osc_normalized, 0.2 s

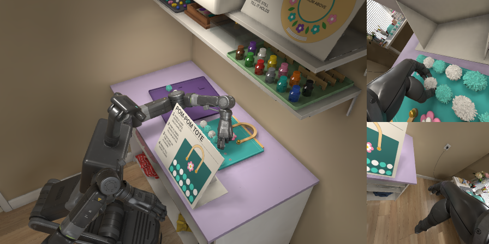R 320 -346 1044, 0 0 -100, 100 0 0, 96, tips 15 -12 123, 21 106 124, 4 106 125, -13 107 122, -28 104 102. L 609 182 850, 0 0 -100, 5 100 0, 28, tips 14 -25 124, 23 -68 125, 6 -69 125, -10 -43 56, -22 -42 51. Base. Camera 514 -955 2060, -6 73 -68, 100 6 -3

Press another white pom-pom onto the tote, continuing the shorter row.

[0.000, 0.000, 0.000, 0.000, 0.000, 0.000, -1.00, 0.000, 0.000, 0.000, 0.000, 0.000, 0.000, 0.000, 0.000, 0.000, 0.000, 0.000, 0.000, 0.000, 0.000, 0.000, 0.000, 0.000, 0.000, 0.000, 0.000, 0.000, 0.71, 0.000, 0.000, 0.000, 0.000, 0.000, 0.000, 0.000, 0.000, 0.000, 0.000, 0.000, 0.000, 0.000, 0.000, 0.000, 0.000, 0.000, 0.000]
